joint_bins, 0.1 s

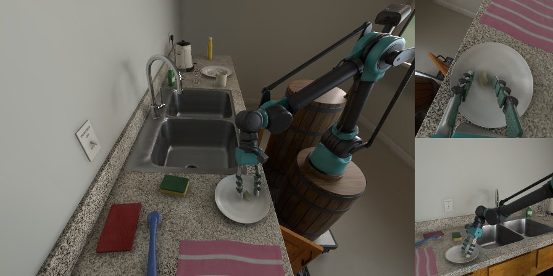R joints 71 17 120 30 85 99, 525 -558 947, 50 8 -86, 16 -99 0, 47. Camera 920 -727 1519, -77 2 -64, -1 100 4

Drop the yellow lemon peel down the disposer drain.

128 128 128 128 128 128 104
